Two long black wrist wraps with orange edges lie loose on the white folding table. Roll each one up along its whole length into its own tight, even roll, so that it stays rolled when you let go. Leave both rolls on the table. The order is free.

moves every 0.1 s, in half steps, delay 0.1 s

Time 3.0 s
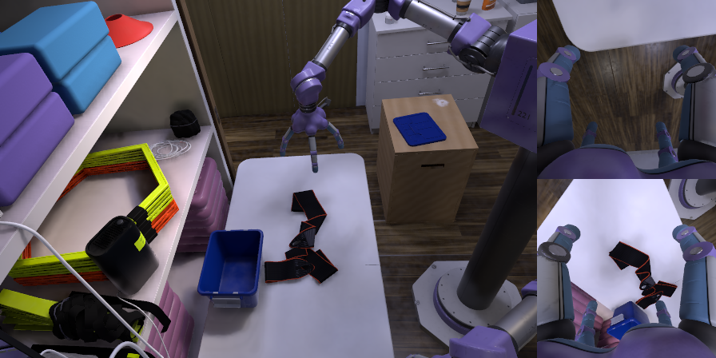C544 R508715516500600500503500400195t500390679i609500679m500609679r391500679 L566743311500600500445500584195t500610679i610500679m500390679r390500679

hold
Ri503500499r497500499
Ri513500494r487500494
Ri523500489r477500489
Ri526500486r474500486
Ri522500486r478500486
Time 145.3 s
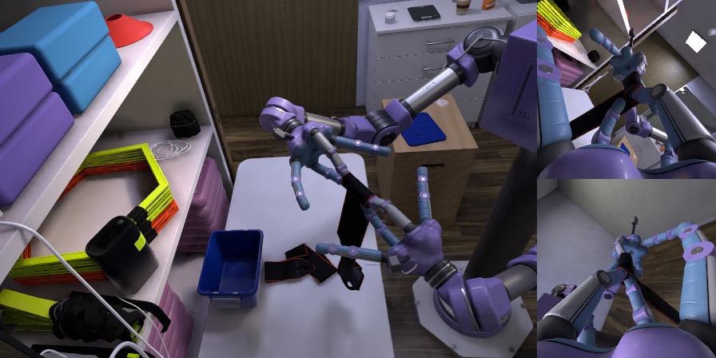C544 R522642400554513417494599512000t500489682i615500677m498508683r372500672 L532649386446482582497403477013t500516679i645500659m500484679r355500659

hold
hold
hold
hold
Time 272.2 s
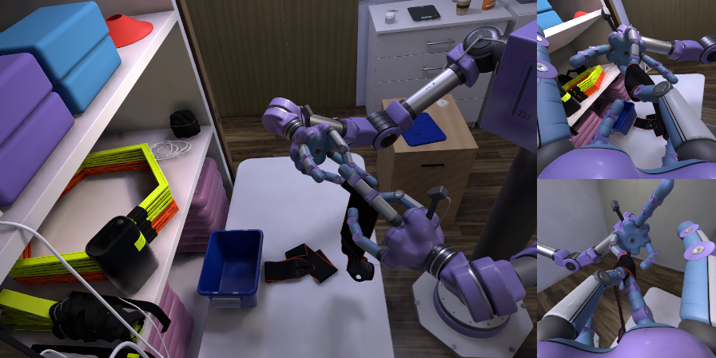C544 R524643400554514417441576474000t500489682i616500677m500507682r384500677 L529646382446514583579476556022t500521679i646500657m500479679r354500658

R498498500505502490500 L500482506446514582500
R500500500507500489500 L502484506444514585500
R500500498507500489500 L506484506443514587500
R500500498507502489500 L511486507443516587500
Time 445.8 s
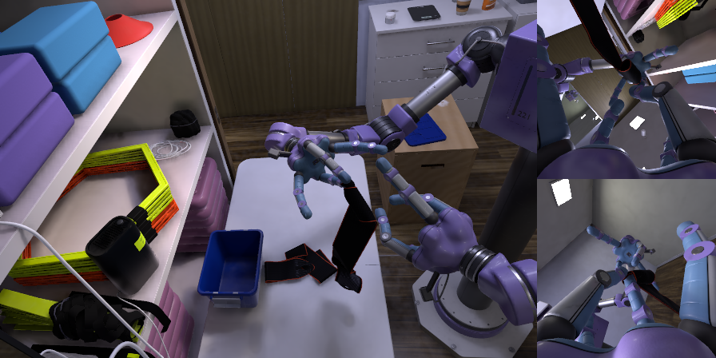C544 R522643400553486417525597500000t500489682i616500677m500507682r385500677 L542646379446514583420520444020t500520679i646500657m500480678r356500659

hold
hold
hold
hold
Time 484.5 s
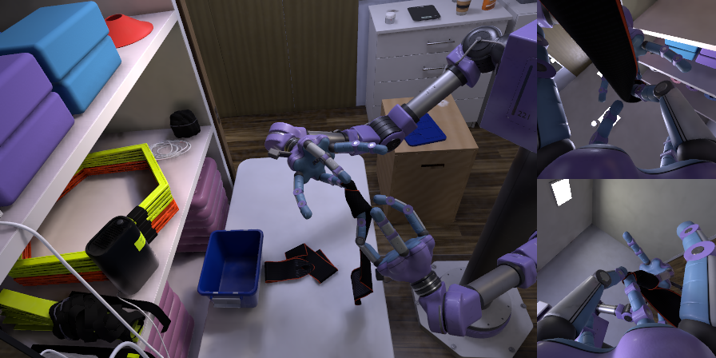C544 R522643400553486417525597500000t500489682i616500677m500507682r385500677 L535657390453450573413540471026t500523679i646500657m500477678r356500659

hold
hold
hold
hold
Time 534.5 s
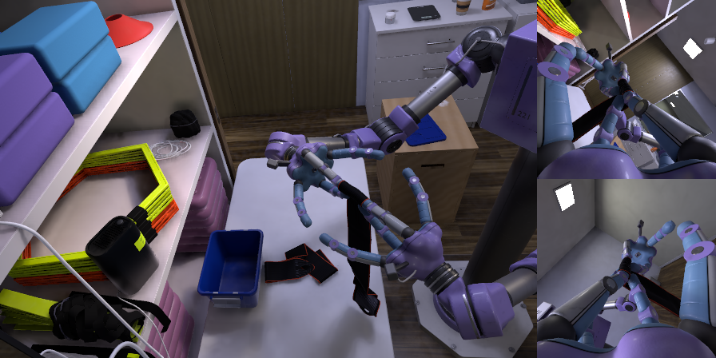C544 R521648399553482417531595500000t500494682i616500677m503512683r384500677 L532647382447482583489404473000t500505681i615500677m504487682r385500677

hold
hold
hold
L500500500500498498500
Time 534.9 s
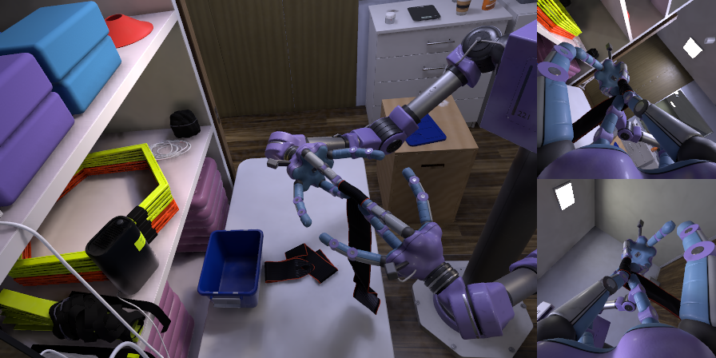C544 R521648399554483417530595499000t500494682i616500677m503512683r384500677 L532647382447482583490404473000t500505681i615500677m504487682r385500677

hold
L500500500500500500500
hold
hold
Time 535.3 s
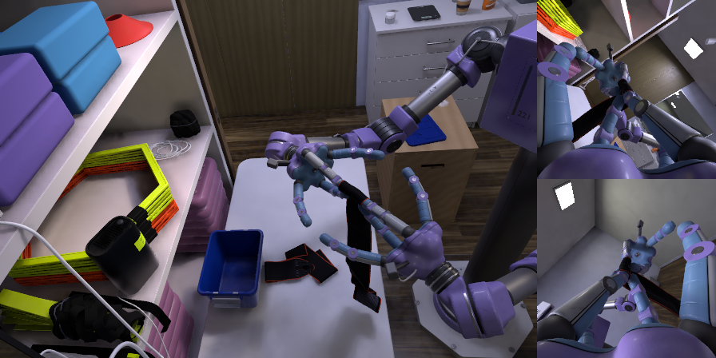C544 R521648399554483417530595499000t500494682i616500677m503512683r384500677 L532647382446483582489404473000t500505681i615500677m504487682r385500677

hold
hold
hold
hold
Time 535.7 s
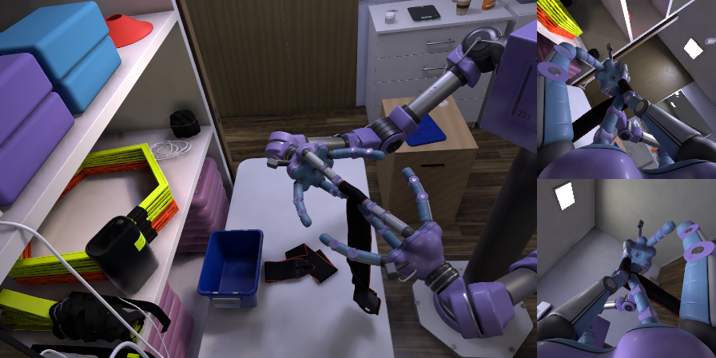C544 R521648399554483417530595499000t500494682i616500677m503512683r384500677 L532647382446483582489404473000t500505681i615500677m504487682r385500677

hold
hold
hold
hold
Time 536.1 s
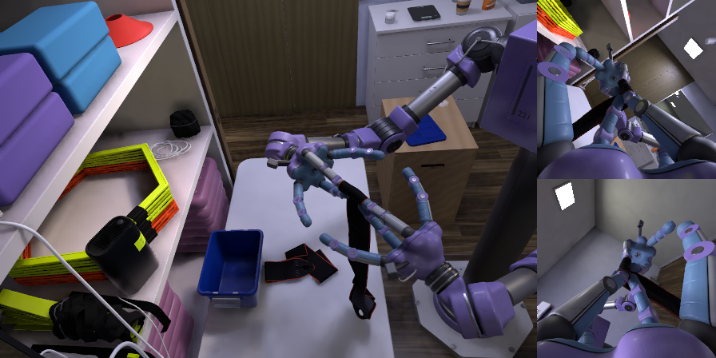C544 R521648399554483417530595499000t500494682i616500677m503512683r384500677 L532647382446483582489404473000t500505681i615500677m504487682r385500677

hold
hold
hold
hold
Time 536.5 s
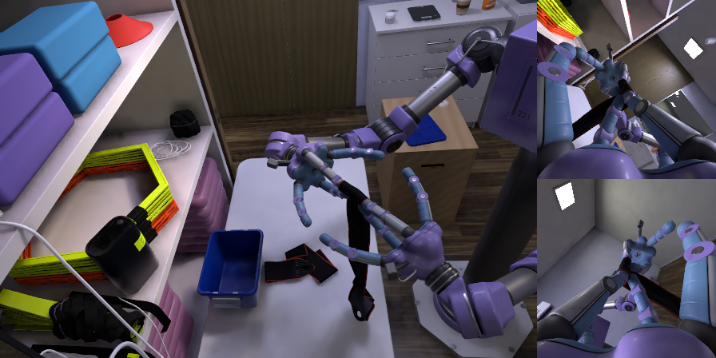C544 R521648399554483417530595499000t500494682i616500677m503512683r384500677 L532647382446483582489404473000t500505681i615500677m504487682r385500677

hold
hold
hold
hold
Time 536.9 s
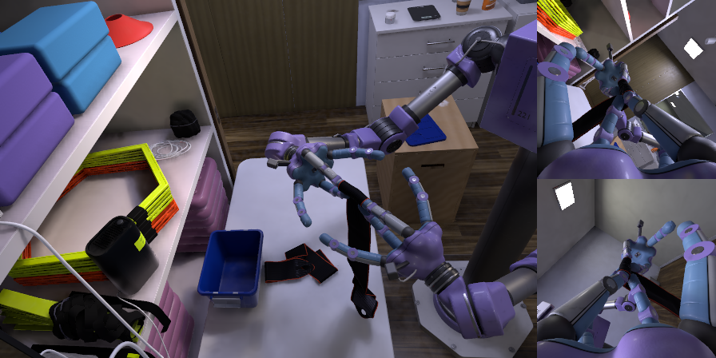C544 R521648399554483417530595499000t500494682i616500677m503512683r384500677 L532647382446483582489404473000t500505681i615500677m504487682r385500677

hold
hold
hold
hold
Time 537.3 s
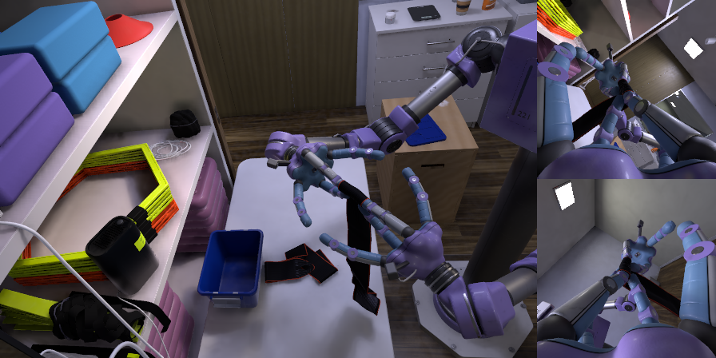C544 R521648399554483417530595499000t500494682i616500677m503512683r384500677 L532647382446483582489404473000t500505681i615500677m504487682r385500677

hold
hold
hold
hold
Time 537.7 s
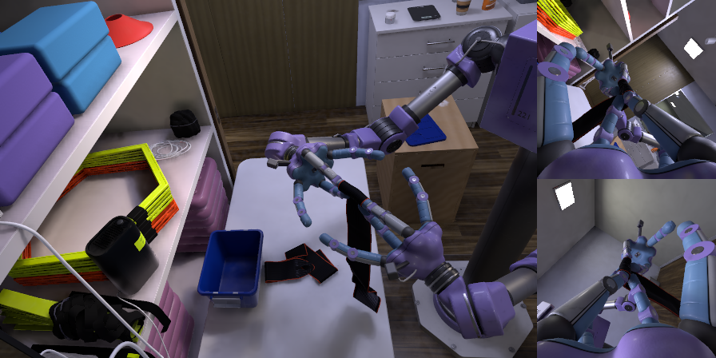C544 R521648399554483417530595499000t500494682i616500677m503512683r384500677 L532647382446483582489404473000t500505681i615500677m504487682r385500677

hold
hold
hold
hold
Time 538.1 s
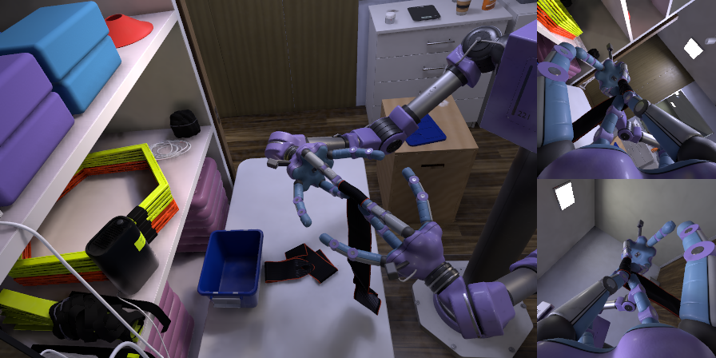C544 R521648399554483417530595499000t500494682i616500677m503512683r384500677 L532647382446483582489404473000t500505681i615500677m504487682r385500677

hold
hold
hold
hold
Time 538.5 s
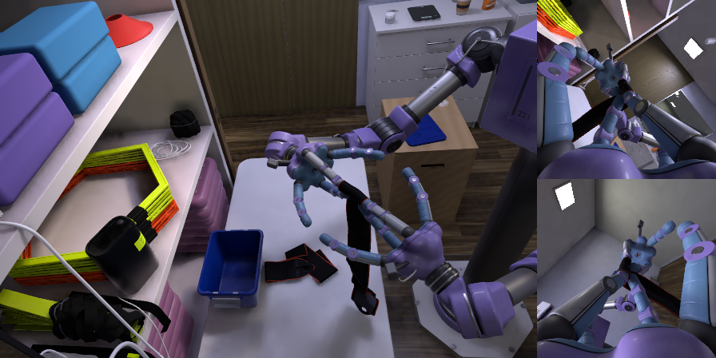C544 R521648399554483417530595499000t500494682i616500677m503512683r384500677 L532647382446483582489404473000t500505681i615500677m504487682r385500677

hold
hold
hold
hold
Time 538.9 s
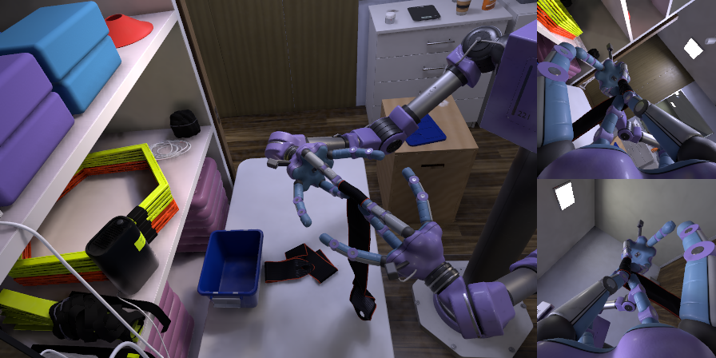C544 R521648399554483417530595499000t500494682i616500677m503512683r384500677 L532647382446483582489404473000t500505681i615500677m504487682r385500677

hold
hold
hold
hold
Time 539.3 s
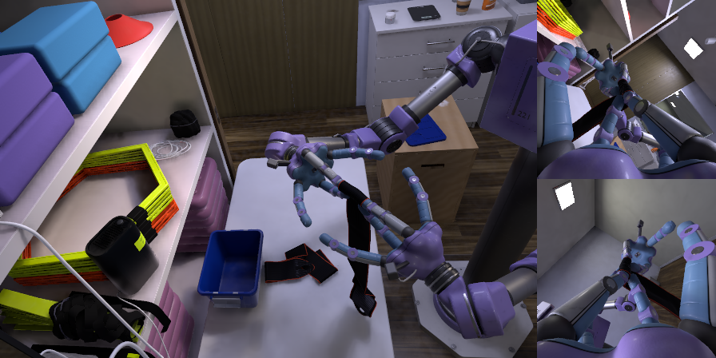C544 R521648399554483417530595499000t500494682i616500677m503512683r384500677 L532647382446483582489404473000t500505681i615500677m504487682r385500677

hold
hold
hold
hold
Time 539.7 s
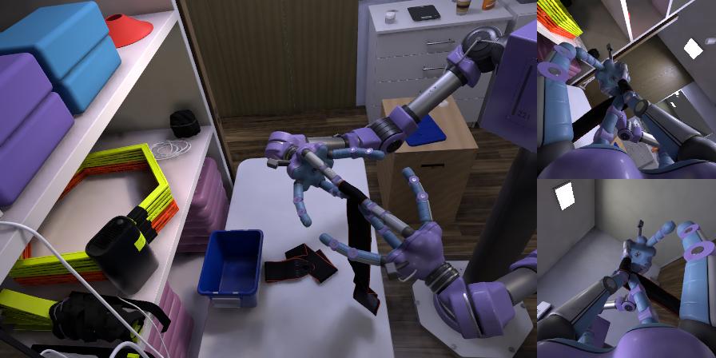C544 R521648399554483417530595499000t500494682i616500677m503512683r384500677 L532647382446483582489404473000t500505681i615500677m504487682r385500677

hold
hold
hold
hold
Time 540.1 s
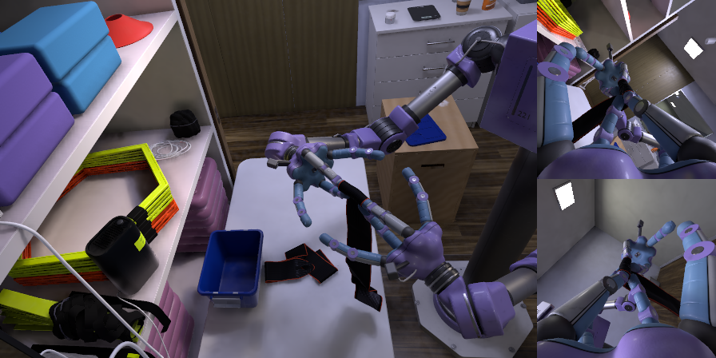C544 R521648399554483417530595499000t500494682i616500677m503512683r384500677 L532647382446483582489404473000t500505681i615500677m504487682r385500677

hold
hold
hold
hold
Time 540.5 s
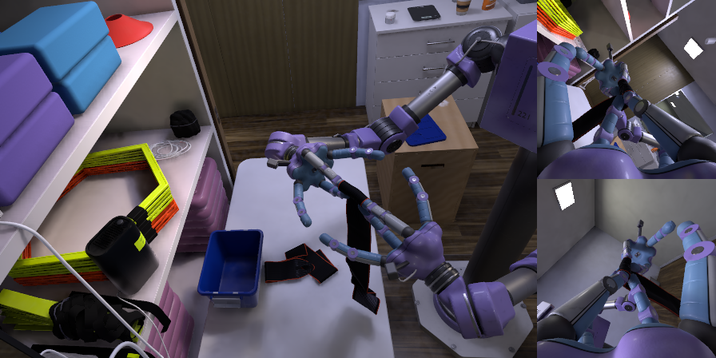C544 R521648399554483417530595499000t500494682i616500677m503512683r384500677 L532647382446483582489404473000t500505681i615500677m504487682r385500677

hold
hold
hold
hold
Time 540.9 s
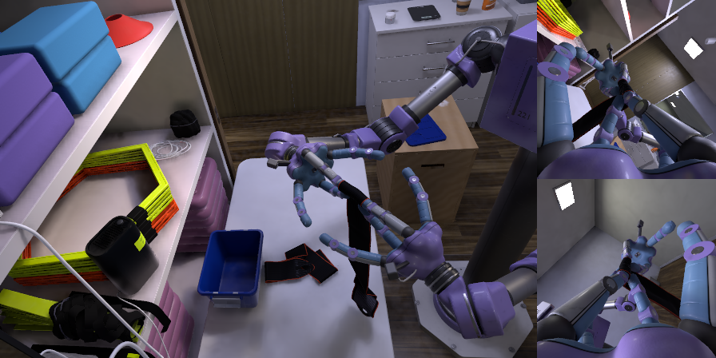C544 R521648399554483417530595499000t500494682i616500677m503512683r384500677 L532647382446483582489404473000t500505681i615500677m504487682r385500677

hold
hold
hold
hold
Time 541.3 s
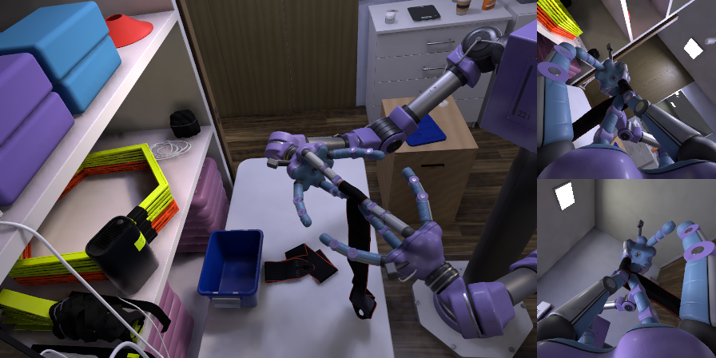C544 R521648399554483417530595499000t500494682i616500677m503512683r384500677 L532647382446483582489404473000t500505681i615500677m504487682r385500677

Rt500506496i508500496m497488492r492500497
R502502500t500493499i520500489m497501496r480500489
Rt500486498i520500488m497509496r477500486
R500500500t500484498i516500489m497510497r481500487
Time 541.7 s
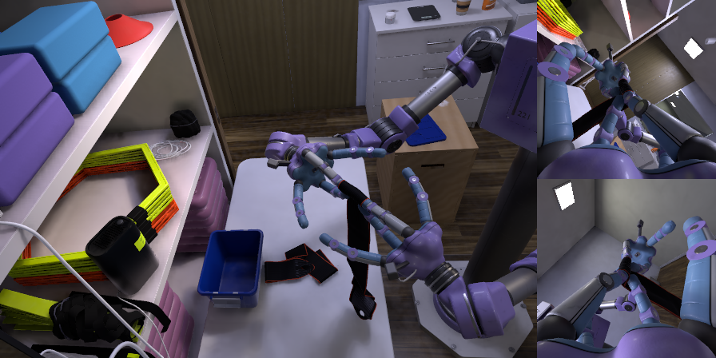C544 R521648399554483417530595499001t500492681i628500671m502512680r372500671 L532647382446483582489404473000t500505681i615500677m504487682r385500677

Rt500487499i514500489r486500489
Rt500494499m500505500
Rm500501500
hold
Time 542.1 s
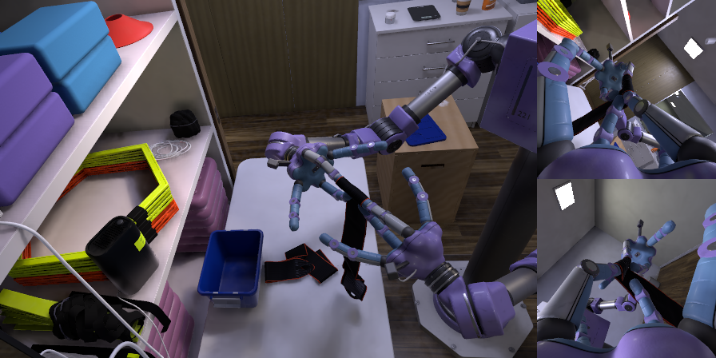C544 R521648399554483417530595499025t500477679i644500659m500522678r355500658 L532647382446483582489404473000t500505681i615500677m504487682r385500677

R500502500t500502499m500497499r500500501
R502504500t500506498i495500504m500493497r505500505
R502506500t500507497i492500506m500491495r507500506
R502506500i492500506r509500508
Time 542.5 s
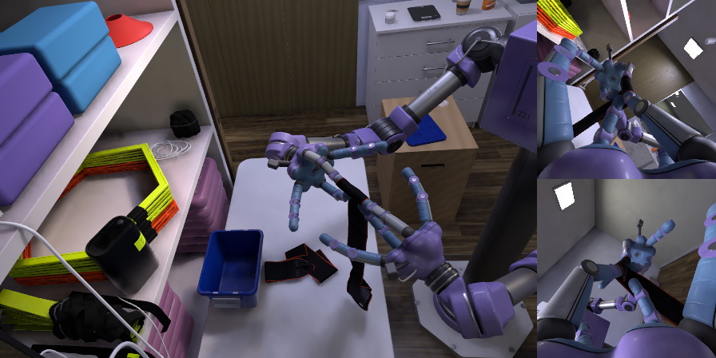C544 R521649399554483417530595499017t500481677i643500660m500517677r356500660 L531647382446483582489404473000t500505681i615500677m504487682r385500677

R500506504t500502499i492500506m500497498r510500507
R499508508t500500501i492500505m500500501r507500505
R493508515506500504500t500499501i492500505r505500504
R488508521511500509500i492500505m500501501r507500504
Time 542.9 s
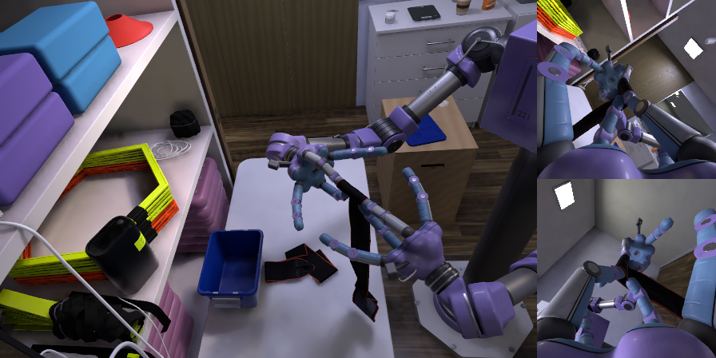C544 R521650400554483417530596500010t500484676i633500667m500513675r368500669 L532647382446483582489404473000t500505681i615500677m504487682r385500677

R478506530508502523500i495500503m500501501r502500501
R474506532501502538500i497500502r497500498
R481502520492502547500t500502499i496500503m500497499r493500495
R492498507482500554500t500497502i519500487m500504502r479500484
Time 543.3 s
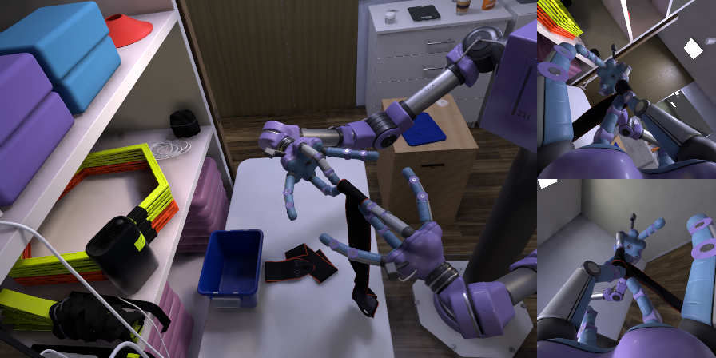C544 R517652405554495416514599503011t500483676i627500670m500514676r375500673 L532647382446483582489404473000t500505681i615500677m504487682r385500677

R498496500470498573500t500499501i516500489m500500501r485500488
R498494498459496590500t500502499i506500496m500496498r496500497
R498494498455492596500t500499501i506500495m500503502r495500496
R498496498455490596500t500500502m500503503
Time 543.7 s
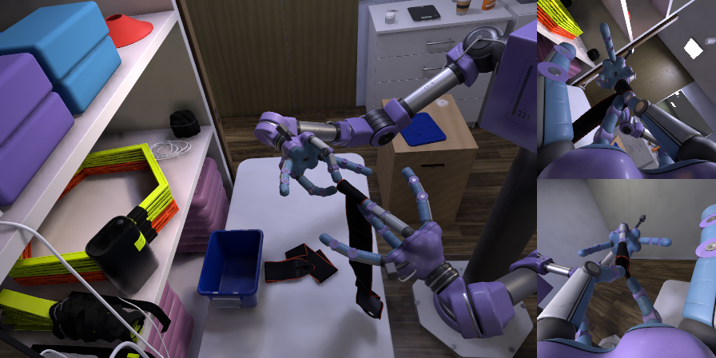C544 R516652406554507416455587479009t500484676i639500663m500513675r359500662 L531647382446483582489404473000t500505681i615500677m504487682r385500677

R498496500453490590500t500498501m500503501r496500496
R498496500450488584500t500501501m500501501r498500498
R498496498448488580500t500502499m500497499
R498496498448486578500t500505498i495500504m500493497r505500504
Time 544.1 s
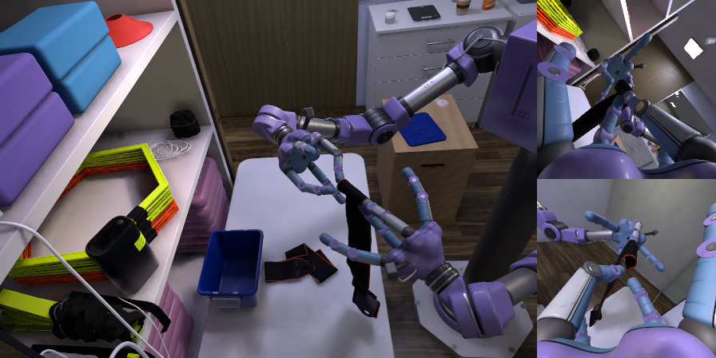C544 R516651406554514417418530452014t500483678i645500658m500516678r355500658 L532647382446483582489404473000t500505681i615500677m504487682r385500677

R498498500448486578500t500501500i501500499m501500500r499500500
R498496500448488580500t500499501m500503501
R498496498448488580500m500505503
R498496498448486578500
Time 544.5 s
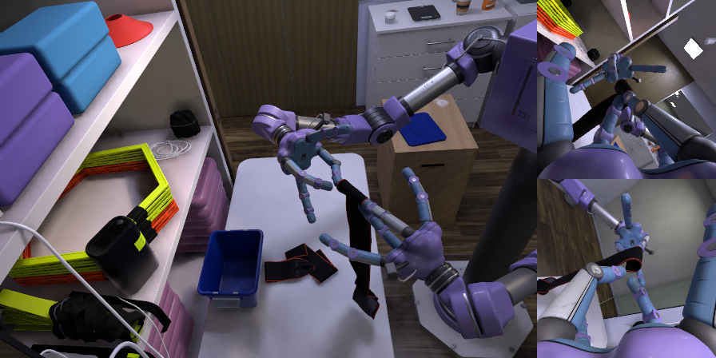C544 R515650406554514417426461446011t500484678i645500658m500515678r355500658 L531647382446483582489404473000t500505681i615500677m504487682r385500677

R498498498448486578500m500501501
R498496500448488580500
R498498500448488580500
R498498500448488578500
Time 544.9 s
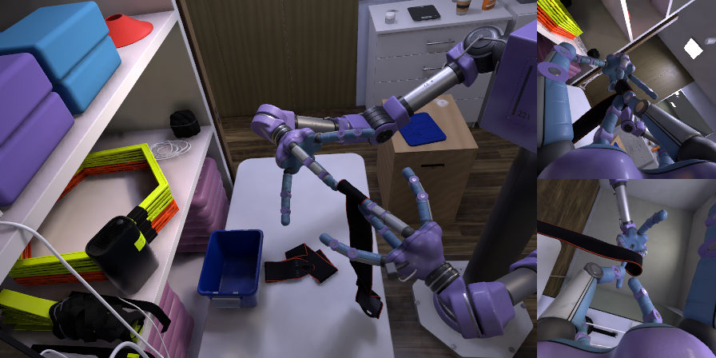C544 R515650406554513417470411466014t500484679i646500658m500517679r355500658 L532647382446483582489404473000t500505681i615500677m504487682r385500677

R498498498448488578500
R498496500448488580500
R498496500448488580500
R498498498450488578500
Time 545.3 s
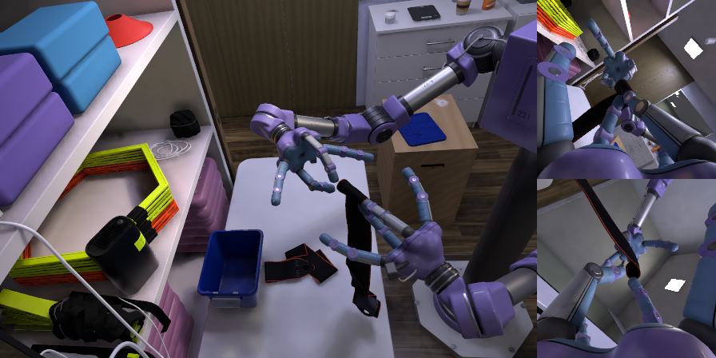C544 R514649406554513417529404503014t500484679i646500658m500517679r355500658 L532647382446483582489404473000t500505681i615500677m504487682r385500677

R498498498450488578500
R498496498448486580500
R498496500448486580500
R498496500448488578500
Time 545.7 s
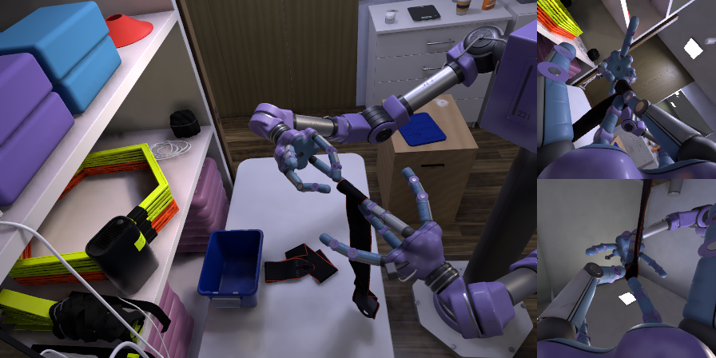C544 R514648405554514417573444539014t500484679i646500658m500517679r355500658 L532647382446483582489404473000t500505681i615500677m504487682r385500677

R498498500450488574500
R498498500459490563500
R498498498472494546500
R500500500486498523500
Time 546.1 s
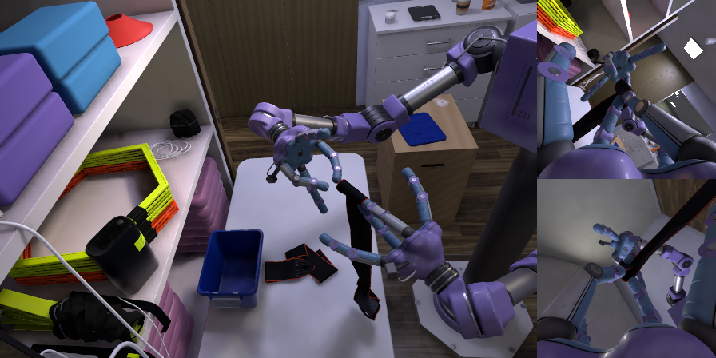C544 R513648405554514417584501555014t500484679i646500658m500517679r355500658 L531647382446483582489404473000t500505681i615500677m504487682r385500677

R500500500
R500500500500500500500
hold
R500500500
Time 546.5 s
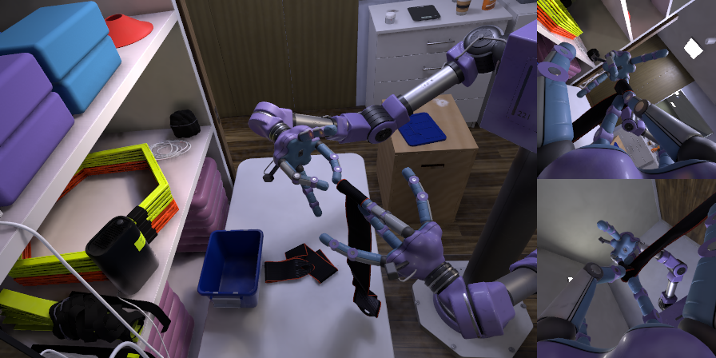C544 R513648405554514417583508555014t500484679i646500658m500517679r355500658 L532647382446483582489404473000t500505681i615500677m504487682r385500677

hold
hold
hold
hold
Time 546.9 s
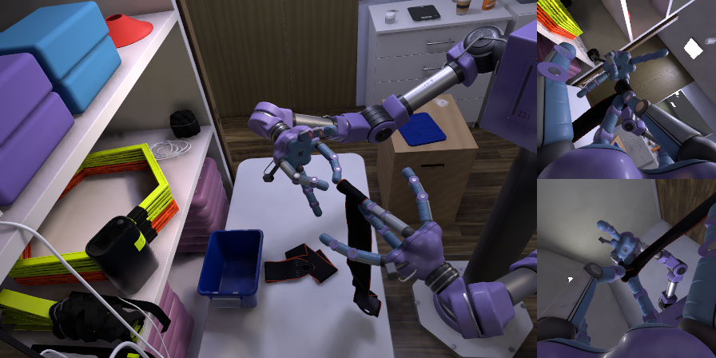C544 R513648405554514417583508555014t500484679i646500658m500517679r355500658 L532647382446483582489404473000t500505681i615500677m504487682r385500677

hold
hold
hold
hold
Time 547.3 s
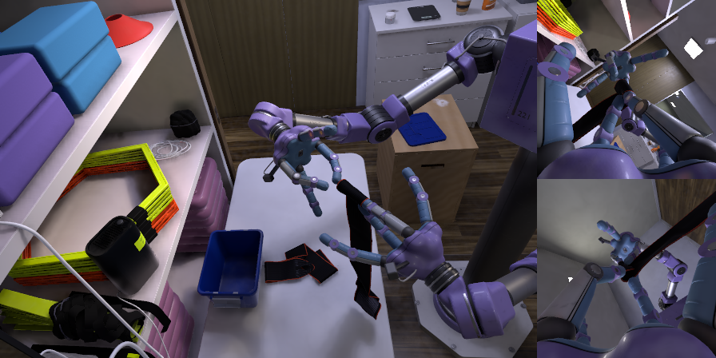C544 R513648405554514417583508555014t500484679i646500658m500517679r355500658 L532647382446483582489404473000t500505681i615500677m504487682r385500677

hold
hold
hold
hold
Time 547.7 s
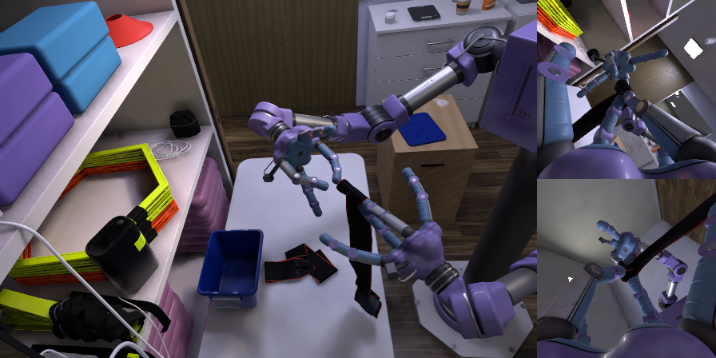C544 R513648405554514417583508555014t500484679i646500658m500517679r355500658 L532647382446483582489404473000t500505681i615500677m504487682r385500677

hold
hold
hold
hold
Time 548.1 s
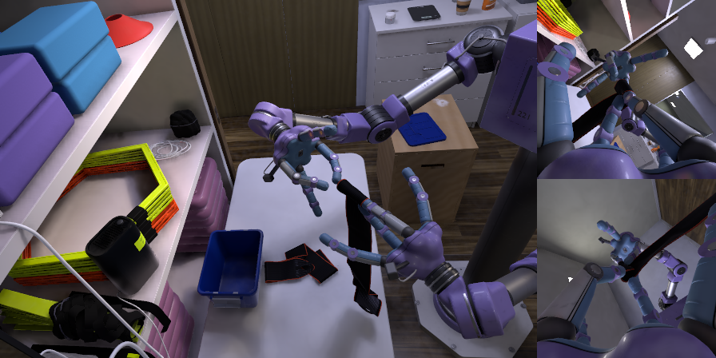C544 R513648405554514417583508555014t500484679i646500658m500517679r355500658 L532647382446483582489404473000t500505681i615500677m504487682r385500677

hold
hold
R505494484
R512488469
R515488467
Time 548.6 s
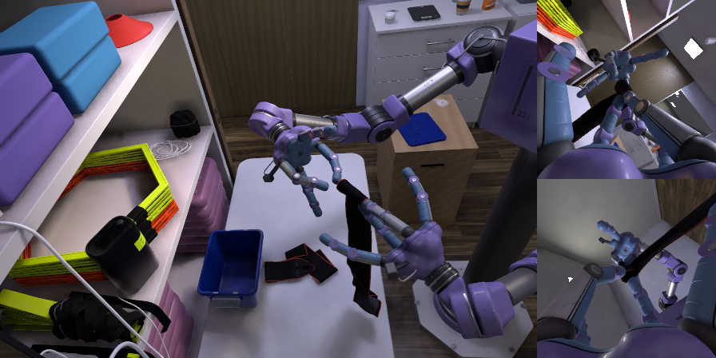C544 R513647404554514417583508555014t500484679i646500658m500517679r355500658 L531647382446483582489404473000t500505681i615500677m504487682r385500677

R514496475
R516500475
R516500475502500496500
R511502483513502481500
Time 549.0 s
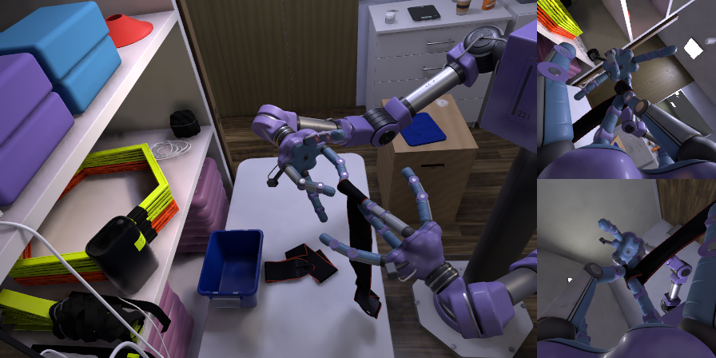C544 R517646398554514417583508555014t500484679i646500658m500517679r355500658 L531647382446483582489404473000t500505681i615500677m504487682r385500677

R502506496525506460500
R500508502539510439500
R500508504548514426500
R502508504552514422500
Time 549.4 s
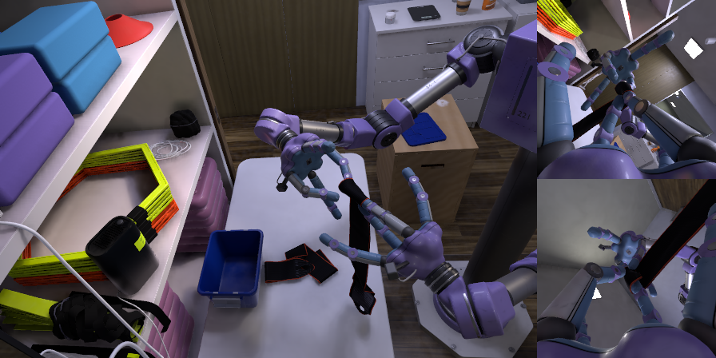C544 R518647396554513417583476550014t500484679i646500658m500517679r355500658 L532647382446483582489404473000t500505681i615500677m504487682r385500677

R504506506552512420500
R506504506552512420500
R509506507552512422500
R509506507550512424500
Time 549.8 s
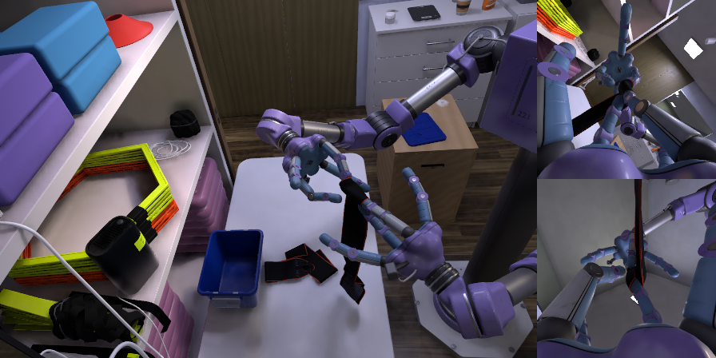C544 R519648397554513417554419522014t500484679i646500658m500517679r355500658 L532647382446483582489404473000t500505681i615500677m504487682r385500677

R508504505543510432500
R508500503534508447500
R504500502522504468500
hold
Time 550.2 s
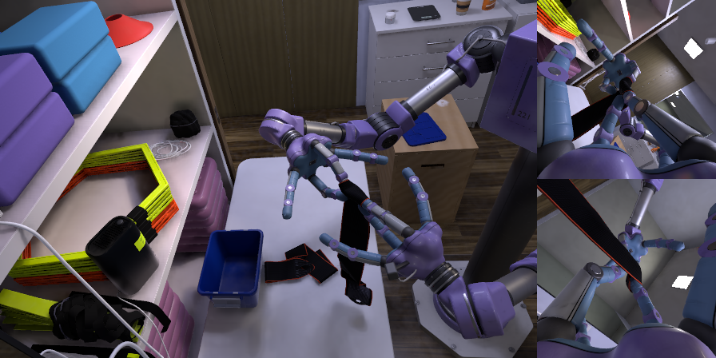C544 R521649398554513417509401490014t500484679i646500658m500517679r355500658 L532647382446483582489404473000t500505681i615500677m504487682r385500677

R500500500
hold
hold
hold
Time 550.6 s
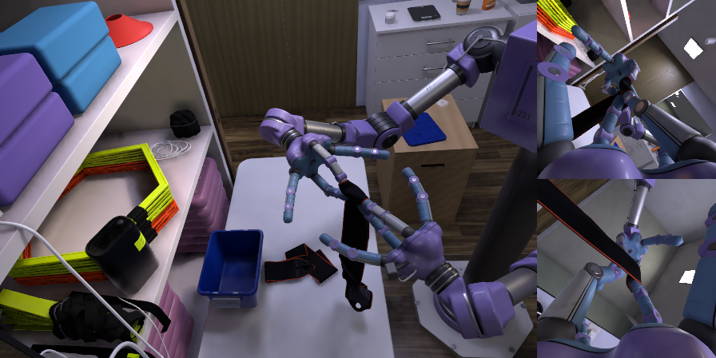C544 R521649398554513417504401486014t500484679i646500658m500517679r355500658 L532647382446483582489404473000t500505681i615500677m504487682r385500677

hold
hold
hold
hold
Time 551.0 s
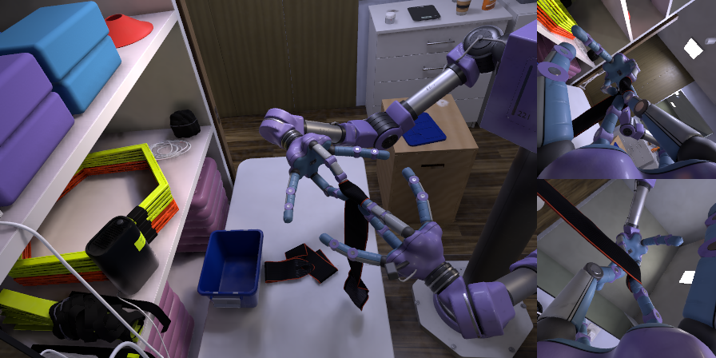C544 R521649398554514417504401486014t500484679i646500658m500517679r355500658 L532647382446483582489404473000t500505681i615500677m504487682r385500677

hold
hold
hold
hold
